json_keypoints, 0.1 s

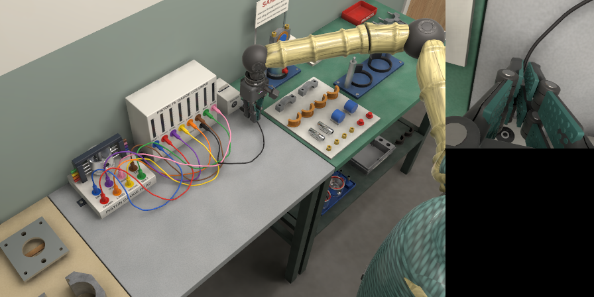R 773 -302 47, 1 0 -100, 15 99 0, 5. Camera 131 654 1174, 41 -52 -75, -78 -63 0
{"arm": {"points": [772.1, -302.2, 167.5, 770.8, -314.6, 47.4, 774.6, -289.3, 47.5]}}

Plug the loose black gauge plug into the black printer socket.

{"arm": {"points": [776.4, -301.3, 167.5, 775.6, -310.9, 47.5, 778.5, -291.2, 47.5]}}
